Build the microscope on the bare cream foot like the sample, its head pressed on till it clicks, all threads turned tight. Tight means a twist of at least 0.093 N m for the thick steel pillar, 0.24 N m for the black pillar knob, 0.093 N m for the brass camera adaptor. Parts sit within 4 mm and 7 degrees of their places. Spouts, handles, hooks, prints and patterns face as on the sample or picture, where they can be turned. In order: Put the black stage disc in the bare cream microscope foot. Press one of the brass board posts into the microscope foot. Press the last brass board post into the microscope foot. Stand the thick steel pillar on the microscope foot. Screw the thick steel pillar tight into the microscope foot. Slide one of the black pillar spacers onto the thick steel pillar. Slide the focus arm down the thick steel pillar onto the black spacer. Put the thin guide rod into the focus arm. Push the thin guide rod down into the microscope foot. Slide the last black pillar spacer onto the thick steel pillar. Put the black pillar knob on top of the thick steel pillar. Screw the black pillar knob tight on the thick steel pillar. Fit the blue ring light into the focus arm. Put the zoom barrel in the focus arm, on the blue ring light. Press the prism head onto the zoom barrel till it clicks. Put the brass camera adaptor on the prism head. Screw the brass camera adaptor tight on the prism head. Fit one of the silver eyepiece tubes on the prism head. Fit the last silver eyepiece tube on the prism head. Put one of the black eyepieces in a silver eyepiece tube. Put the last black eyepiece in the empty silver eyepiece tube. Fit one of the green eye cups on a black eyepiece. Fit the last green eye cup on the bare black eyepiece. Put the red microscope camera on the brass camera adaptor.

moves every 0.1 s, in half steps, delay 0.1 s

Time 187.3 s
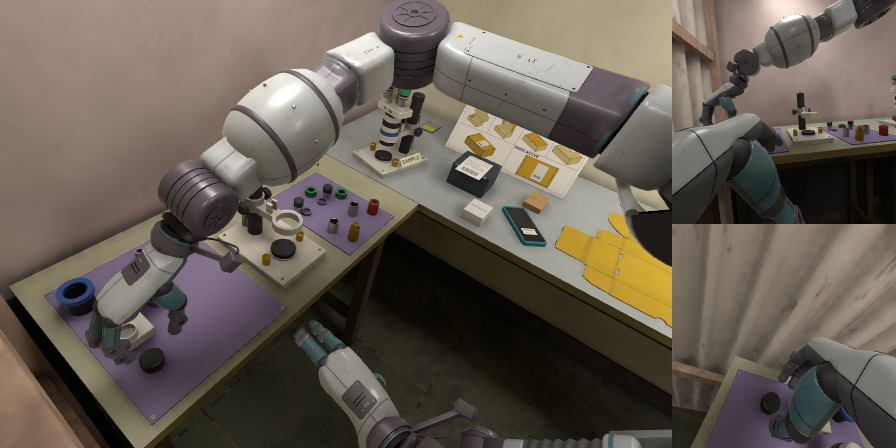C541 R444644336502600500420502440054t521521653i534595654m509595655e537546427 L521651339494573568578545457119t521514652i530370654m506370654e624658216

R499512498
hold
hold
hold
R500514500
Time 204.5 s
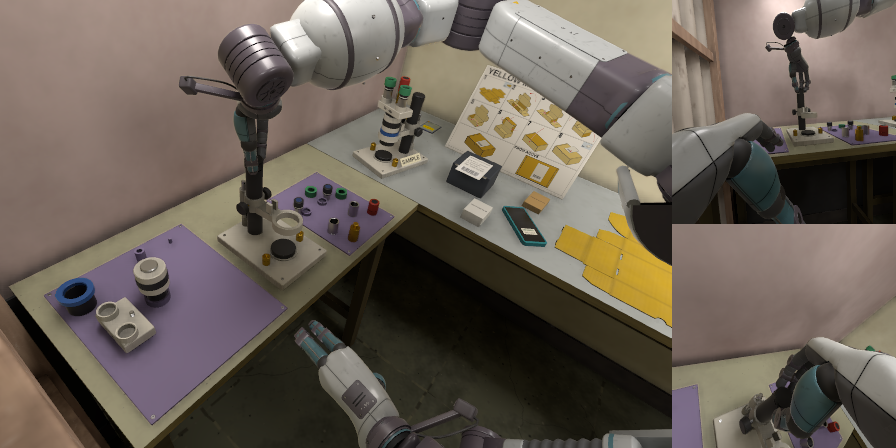C541 R471607419502600500489501599031t520531653i534582654m509584654e568532454 L521651339495573568578545457119t521514652i530370654m506370654e624658216

R503498501498426501500t500498500i500503500m500503500
R503498503498408501500t500496500i500504500m500504500
R503498503498400501500t499496500
R503500501497400503500
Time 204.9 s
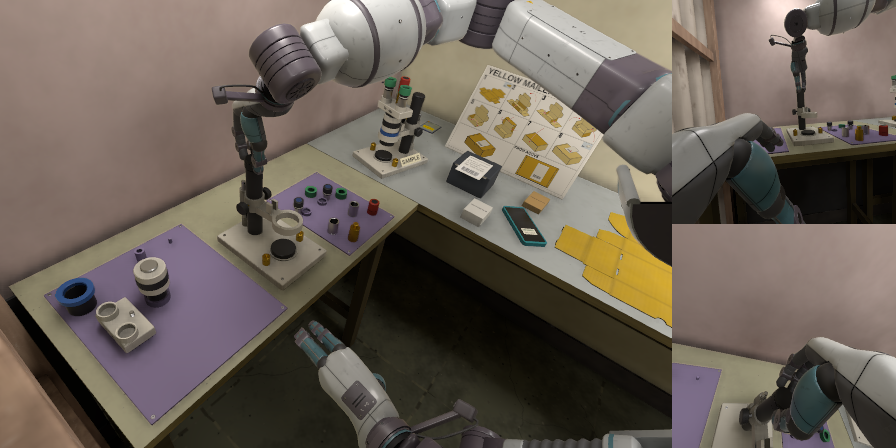C541 R471606419503600500441502581037t520529653i534585654m509587654e583534462 L521651338495573568578545457119t521514652i530370654m506370654e624658216

R502500499497404503500t500499500i500502500e589520541
R503502501497408503500t501500500
R500500500496416501500i500502501m500501501e557510522
R501500502496424501500
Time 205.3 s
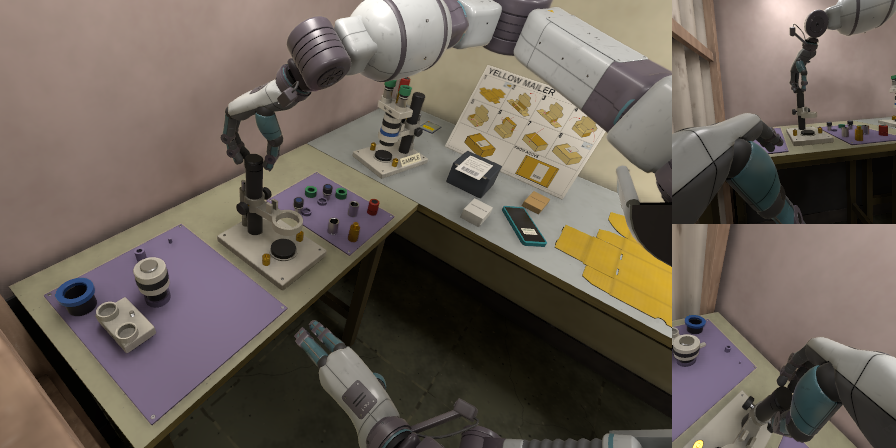C541 R472607419503600501403502526040t520527653i534588654m509588654e597537468 L521651339495573568578545457119t521514652i530370654m506370654e624658216

R500498500496428501500
R501500502496430501500e515512505
R499500503496432501500
R498500501496434501500
